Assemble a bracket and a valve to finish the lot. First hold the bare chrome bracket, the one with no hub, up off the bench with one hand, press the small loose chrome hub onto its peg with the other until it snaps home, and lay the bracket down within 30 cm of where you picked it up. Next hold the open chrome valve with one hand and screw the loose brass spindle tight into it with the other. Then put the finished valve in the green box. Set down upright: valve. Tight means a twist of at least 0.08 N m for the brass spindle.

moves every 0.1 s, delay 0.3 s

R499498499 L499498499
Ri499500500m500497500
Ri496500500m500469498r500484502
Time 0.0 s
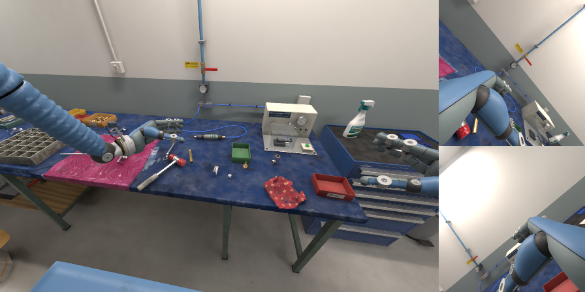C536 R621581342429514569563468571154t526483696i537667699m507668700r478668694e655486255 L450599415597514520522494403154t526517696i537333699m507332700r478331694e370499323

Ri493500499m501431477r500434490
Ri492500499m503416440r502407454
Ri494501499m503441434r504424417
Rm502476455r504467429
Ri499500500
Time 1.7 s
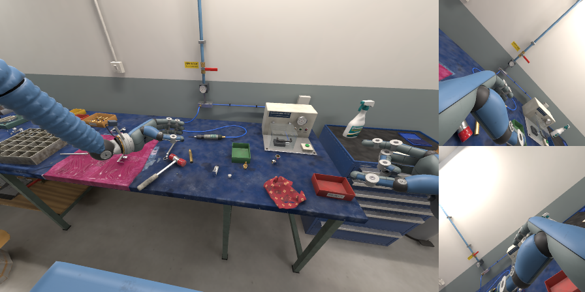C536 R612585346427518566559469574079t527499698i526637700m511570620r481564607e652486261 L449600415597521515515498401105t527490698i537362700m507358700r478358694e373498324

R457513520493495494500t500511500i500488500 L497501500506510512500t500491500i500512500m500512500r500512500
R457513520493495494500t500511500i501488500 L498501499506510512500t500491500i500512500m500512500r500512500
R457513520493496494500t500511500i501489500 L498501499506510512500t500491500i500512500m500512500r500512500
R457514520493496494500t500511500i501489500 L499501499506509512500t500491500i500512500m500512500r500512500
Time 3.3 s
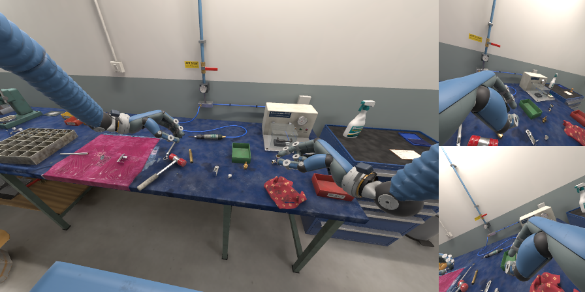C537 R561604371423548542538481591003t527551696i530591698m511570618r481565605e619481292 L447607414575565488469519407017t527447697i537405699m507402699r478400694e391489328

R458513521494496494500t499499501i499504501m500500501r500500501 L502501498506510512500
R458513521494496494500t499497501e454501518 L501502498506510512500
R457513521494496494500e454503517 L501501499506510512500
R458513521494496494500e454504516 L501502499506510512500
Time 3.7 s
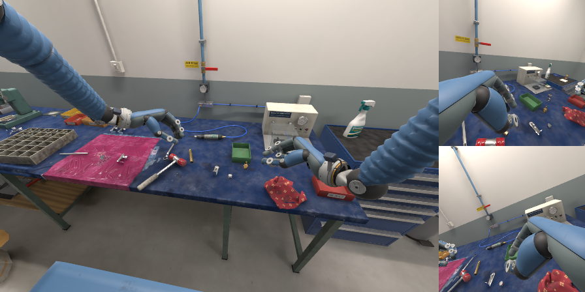C537 R546610378424556533531486594000t527556696i530589697m511570616r481565603e603480299 L446608414563576485455520413022t526449698i537402700m507401699r478400694e398486328

R457513521494496494500 L502502498506510512500
R458513521494497495500 L502502497506510512500
R458513521494497495500 L502501497506510512500
R459513521495497495500 L501501497506510512500
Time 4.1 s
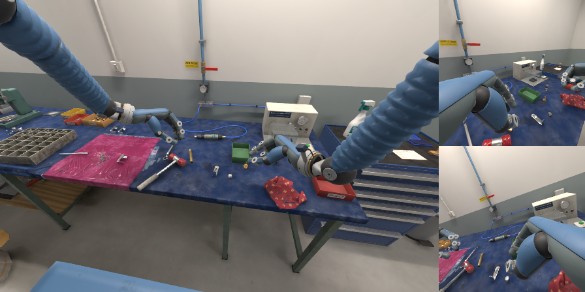C537 R532615384426562525525491596007t526551698i529599700m511570620r482564607e590480303 L445610413552584484444519419022t526449698i537402700m507401699r478400694e405485329

R462514519496497495500 L501502497506510512500
R465515517496497495500e466516514 L501502498506510512500
R470518513 L502503497506510512500
R475520510498499497500 L502502497506510512500e519502504
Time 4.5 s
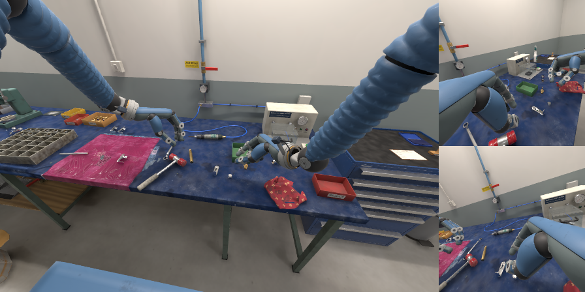C537 R519620390428567517521497598007t526551698i529599700m511570620r482564607e580482307 L445612413539591485433516427022t526449698i537402700m507401699r478400694e411482328

R481522507 L502503497506510512500
R485523504 L502502497506510512500
R487524502 L502502497506510511500
R488525501 L502502497506510511500
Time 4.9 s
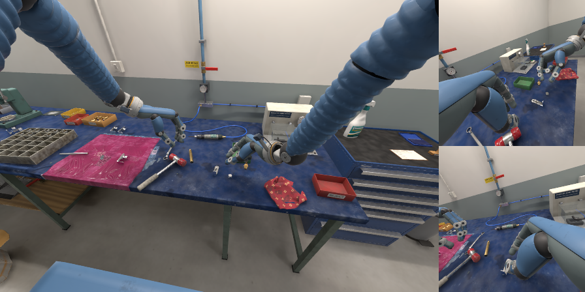C537 R509627394430570512517501598007t526551698i529599700m511570620r482564607e572487310 L444613413525596487424511436022t526449698i537402700m507401699r478400694e417480328

R489523501 L501502497505509510500
R490520501 L501502497504508509500
R493515501 L501501497503506507500
R495510500 L501500497503504505500
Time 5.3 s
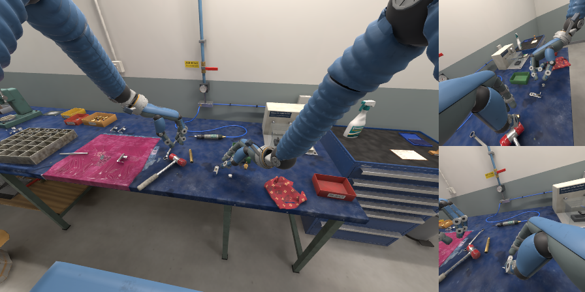C537 R505635396430571512518501598007t526551698i529599700m511570620r482564607e567494314 L444615412512599492417505445022t526449698i537402700m507401699r478400694e423478327

R498506499 L501499497502503504500
L501499498
hold
hold
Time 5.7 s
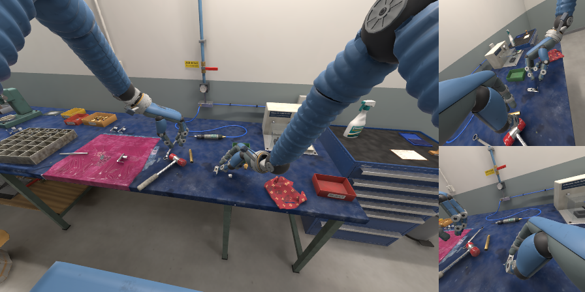C537 R502640396430571512518500598007t526551698i529599700m511570620r482564607e565498316 L443616412504600495413501451022t526449698i537402700m507401699r478400694e427477326

hold
hold
hold
R500498498
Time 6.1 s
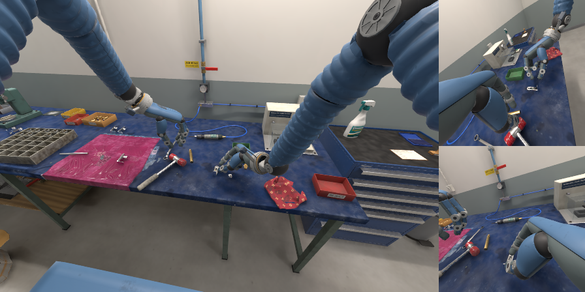C537 R502641396431571513518500598007t526551698i529599700m511570620r482564607e564498316 L443616412502600495412500452022t526449698i537402700m507401699r478400694e428477326

L501497498
R500497497 L502496497
R501496497
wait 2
L501498498
hold
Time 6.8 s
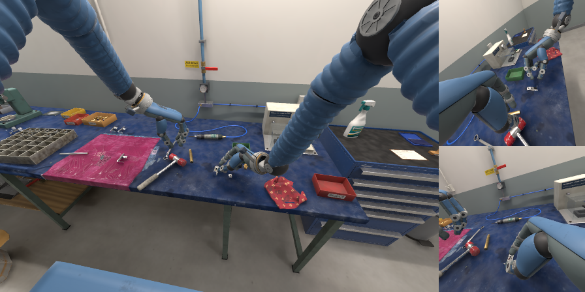C537 R502640396431571513518500598007t526551698i529599700m511570620r482564607e564497316 L443616412502600495412500452022t526449698i537402700m507401699r478400694e428477326

hold
R500499498
R498501498
R495505499
R491511500e499519509
R487517501e503526512
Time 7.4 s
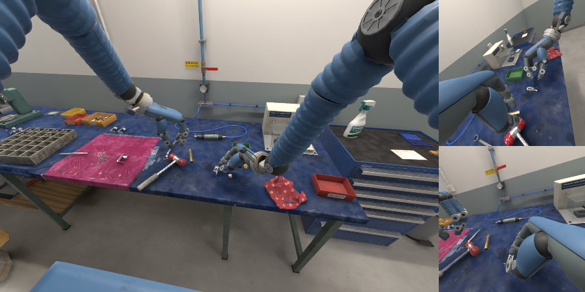C537 R502640396431571513518500598007t526551698i529599700m511570620r482564607e564498316 L443616412502600495412500452022t526449698i537402700m507401699r478400694e428477326

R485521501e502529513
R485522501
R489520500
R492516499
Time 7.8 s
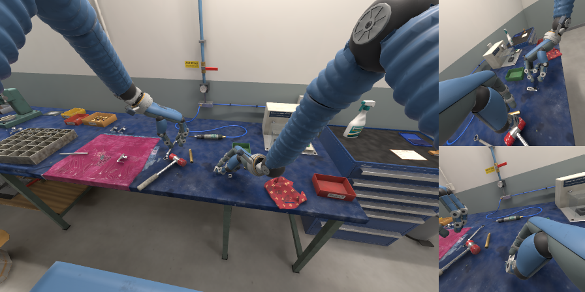C537 R499644396431571512518500598007t526551698i529599700m511570620r482564607e564500317 L443616412502600495412500452022t526449698i537402700m507401699r478400694e428477326

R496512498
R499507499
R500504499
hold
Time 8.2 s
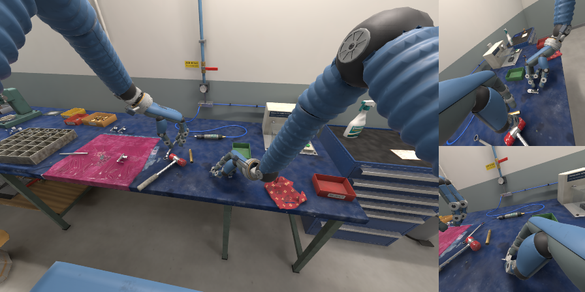C537 R495651397430571512518500598007t526551698i529599700m511570620r482564607e562508320 L443616412502600495412500452022t526449698i537402700m507401699r478400694e428477325

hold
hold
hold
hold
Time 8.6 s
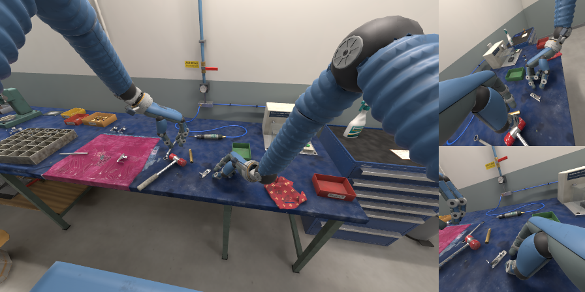C537 R495653397431571513518500598007t526551698i529599700m511570620r482564607e562510321 L443616412502600495412500452022t526449698i537402700m507401699r478400694e428477325

hold
hold
R501498499
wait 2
R501495499
R501491499
R499484498501502501500e506495499
R496480496501504500500e507491497
R490479493500508500500e497488495
R484482490500513500500e484490494
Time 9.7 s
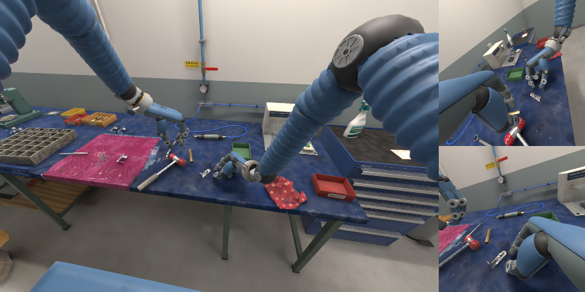C537 R495652397431571513518500598007t526551698i529599700m511570620r482564607e562508320 L443616412502600495412500452022t526449698i537402700m507401699r478400694e428477325

R477486487500517501500e468493493
R473491485500520501500e459498493
R471495484500522500500e455502493
R472497485500522500500e457507494
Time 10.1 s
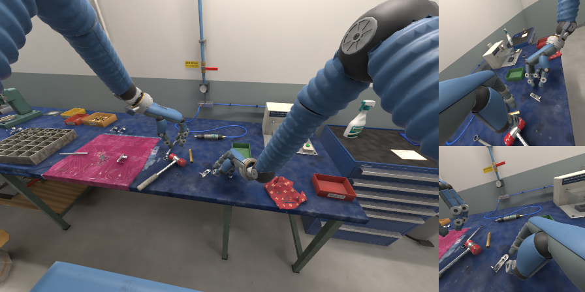C537 R492646396432571520528500596007t526551698i529599700m511570620r482564607e558503318 L443616412502600495412500452022t526449698i537402700m507401699r478400694e428477326

R473501486500521500500e466513498
R475506489500518500500e476521503
R479512494500513500500e493530511
R483517498e505537516
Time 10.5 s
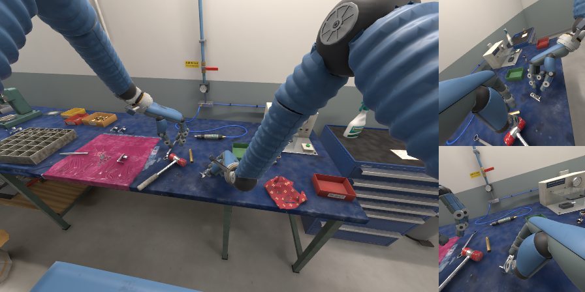C537 R485644393438571535549499587007t526551698i529599700m511570620r482564607e545502315 L444616412503600495412500452022t526449698i537402700m507401699r478400694e429477326

R489518501500503501500e513536517
R494517502e515532515
R497513501500500501500e517527513
R499508500e516524511
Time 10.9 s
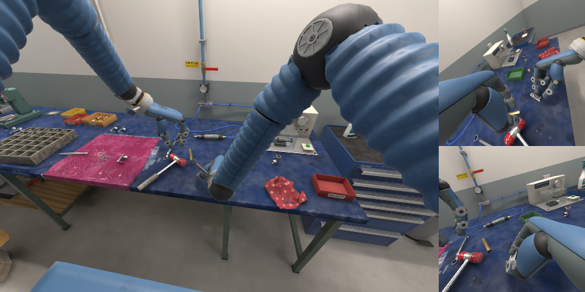C537 R478648392445571544561499579007t526551698i529599700m511570620r482564607e543511318 L444616412502600495412500452022t526449698i537402700m507401699r478400694e429477326

hold
hold
hold
hold
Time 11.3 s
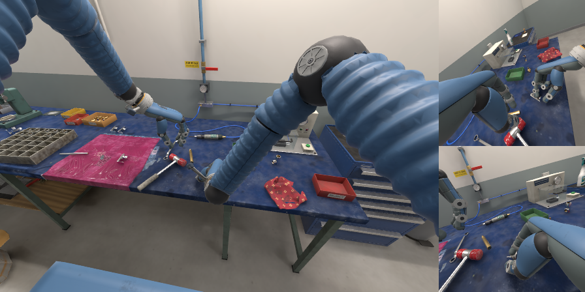C537 R477653393445571544562499579007t526551698i529599700m511570620r482564607e548517321 L444616412502600495412500452022t526449698i537402700m507401699r478400694e428477326

hold
Rt500504500i501495500
hold
Rt500504500i501494500
Rt500503500i500495500
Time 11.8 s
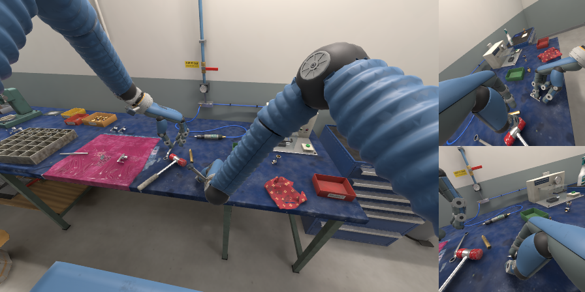C537 R477653393444571544562499579007t526551698i529599700m511570620r482564607e548518322 L444616412502600495412500452022t526449698i537402700m507401699r478400694e429477326

Rt500503500i500495500
Rt500503500i501494500
Rt500503500i501494500
Rt500503500
